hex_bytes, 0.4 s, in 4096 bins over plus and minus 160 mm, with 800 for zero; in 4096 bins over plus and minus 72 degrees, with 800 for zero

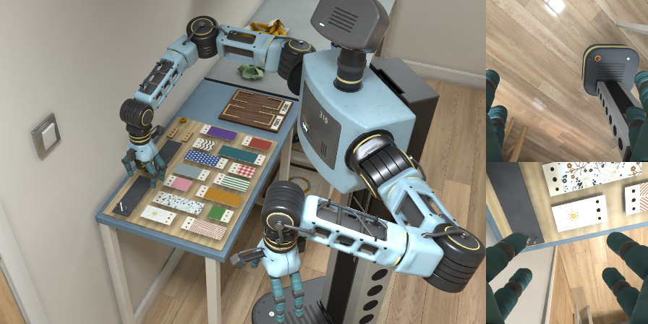R -263 1112 1169, 1 100 0, 83 -1 -55, 68, tips 19 -42 131, 19 42 131, -19 42 131, -19 -42 131. L 77 892 632, 0 100 0, -35 0 94, 112, tips 19 66 131, 19 -66 131, -19 -66 131, -19 66 131. Base. Camera 1288, 1 67 74, 100 -2 0

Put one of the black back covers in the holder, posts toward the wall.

8DF51DAF57FF803739633800800800800800800800800800800800800800800800800800800000800800800800800800800800800800800800800800800
